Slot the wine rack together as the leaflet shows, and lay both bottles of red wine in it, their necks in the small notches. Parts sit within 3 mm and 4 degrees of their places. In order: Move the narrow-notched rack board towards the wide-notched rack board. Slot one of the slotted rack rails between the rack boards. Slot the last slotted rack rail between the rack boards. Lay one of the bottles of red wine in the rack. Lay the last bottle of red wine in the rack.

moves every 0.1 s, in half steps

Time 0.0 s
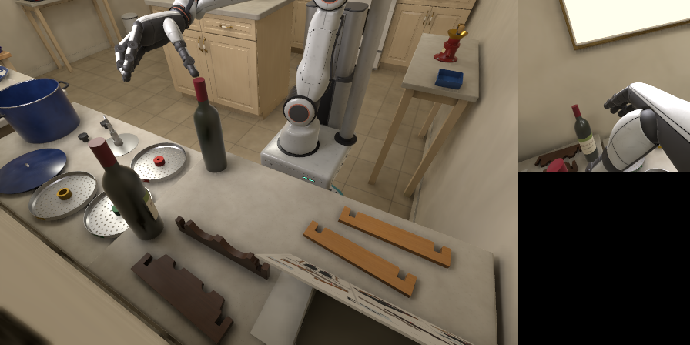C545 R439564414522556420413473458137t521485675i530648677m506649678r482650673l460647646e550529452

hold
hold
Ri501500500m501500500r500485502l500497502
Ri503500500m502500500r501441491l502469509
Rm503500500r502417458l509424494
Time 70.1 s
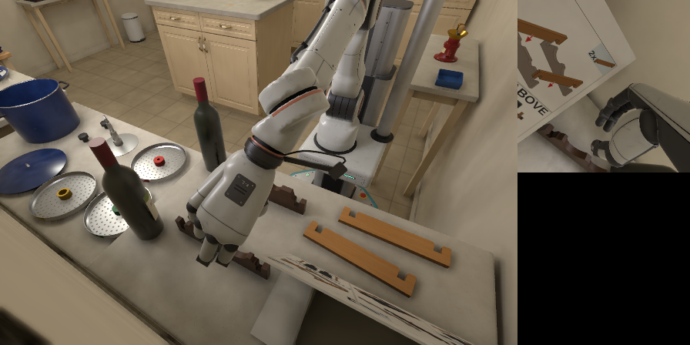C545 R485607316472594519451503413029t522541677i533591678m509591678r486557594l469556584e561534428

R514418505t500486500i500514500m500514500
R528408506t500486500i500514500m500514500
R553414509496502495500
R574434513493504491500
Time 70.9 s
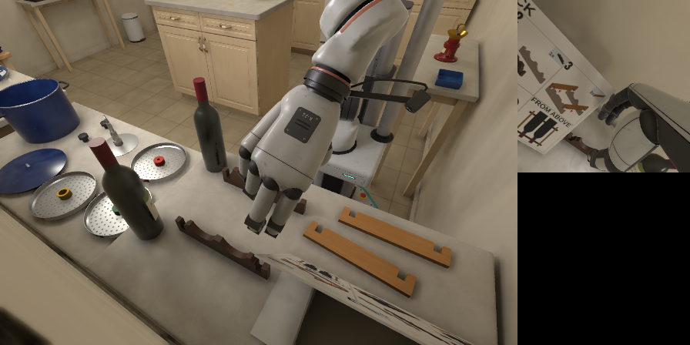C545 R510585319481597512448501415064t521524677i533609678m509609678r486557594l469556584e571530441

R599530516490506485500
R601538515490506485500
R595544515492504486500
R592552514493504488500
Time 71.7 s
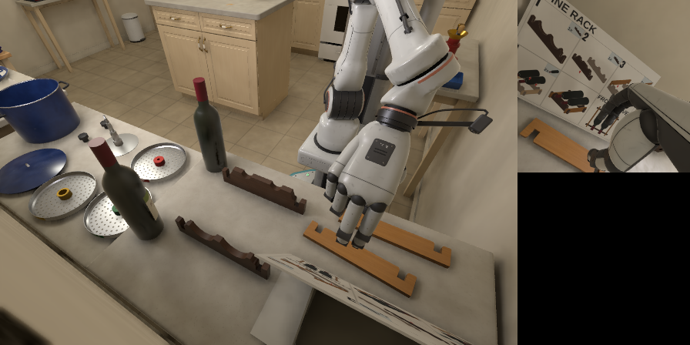C545 R553609324498600500441499419064t521524677i533609678m509609678r486557594l469556584e576528456

R536592504
R521588504
R510568503
R501540502
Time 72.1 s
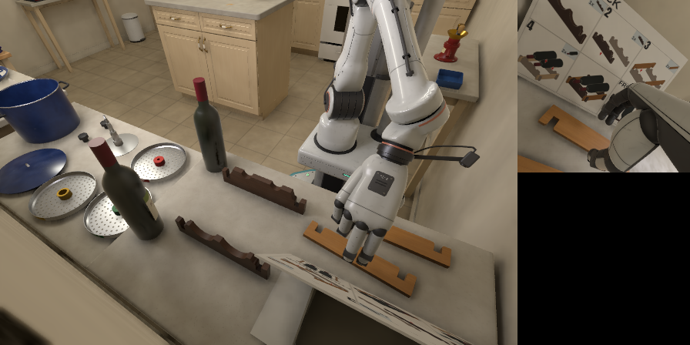C545 R558626325499600500440500420064t521524677i533609678m509609678r486557594l469556584e576528453

R500518503
hold
hold
hold
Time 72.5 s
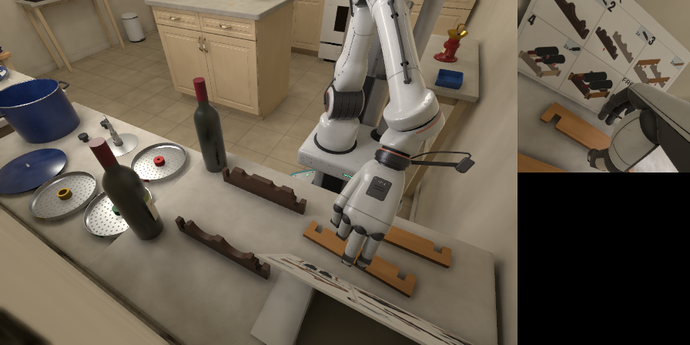C545 R559630325500600500441500420064t521524677i533609678m509609678r486557594l469556584e576528452

hold
R498498501
hold
R496498501
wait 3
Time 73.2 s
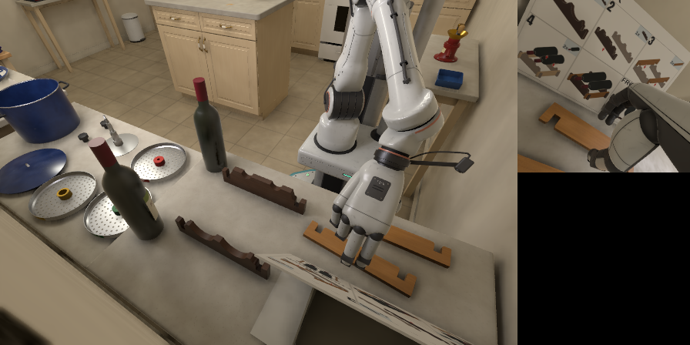C545 R558629325500600500441500420064t521524677i533609678m509609678r486557594l469556584e576528452

R500512503
R500526503
R500532503500498500500
R500530503
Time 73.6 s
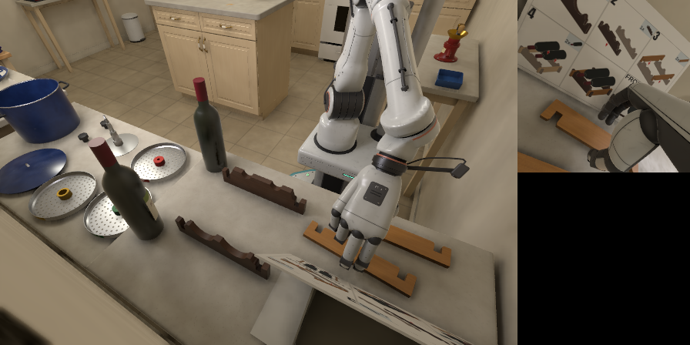C545 R558634325500600500441500419064t521524677i533609678m509609678r486557594l469556584e576528450

R500528503
R498522501
R498512501
hold
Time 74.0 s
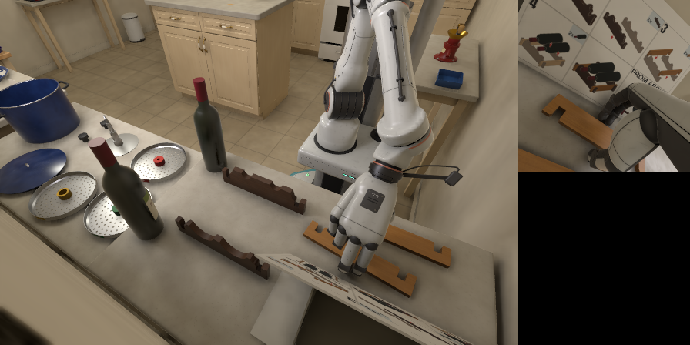C545 R558639325500600500441500419064t521524677i533609678m509609678r486557594l469556584e576528448

hold
R500504503
R500506503
Rt500507500i500494500m500494500
Rt500513500i500488500m500488500
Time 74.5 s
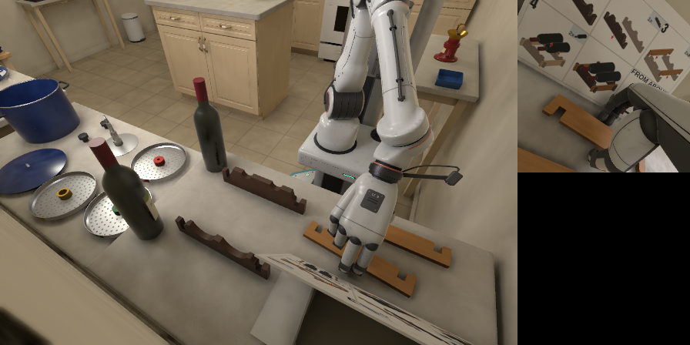C545 R559639325500600500441501419059t521525677i534605678m509605678r486557594l469556584e576528448

Ri500487500m500487500
Rt501513500i500487500m500487500
Rt501502499i500499499m500499499
Rt501508498i499498499m499499498r500500498l501500499
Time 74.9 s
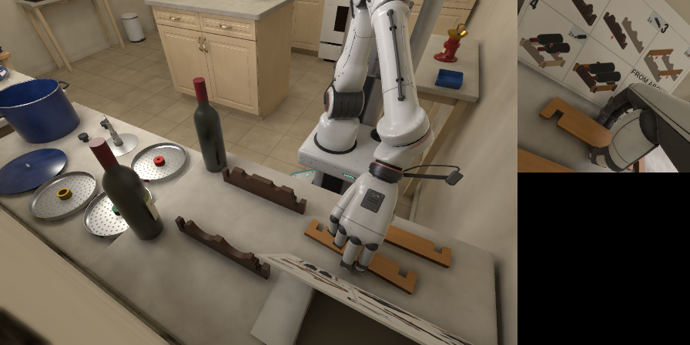C545 R559638325500600500441501419047t521529677i534597678m509597678r486557594l469556584e576528448

Rt501514497i499496498m499496497r500500496l501501496
R497506502t502518497i499493499m499494498r500500496
Ri499493498r500500496l501501496
Rm500494498r500500496l501501497
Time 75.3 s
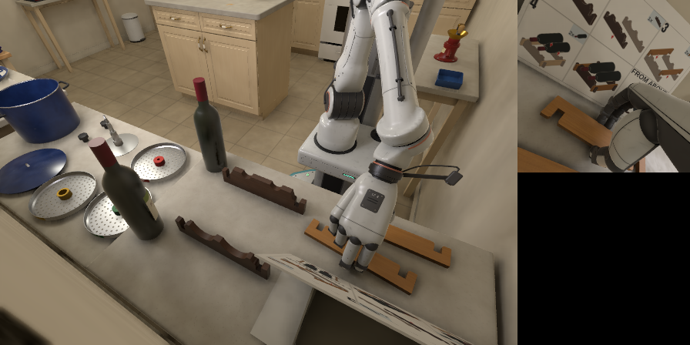C545 R559639325501600500441501419046t521530677i533597678m508597677r486557588l470557579e576528448

Rt501517497r500500496l500501497
Rr500501496l500500497
Rr499501496l500501497
R497492502
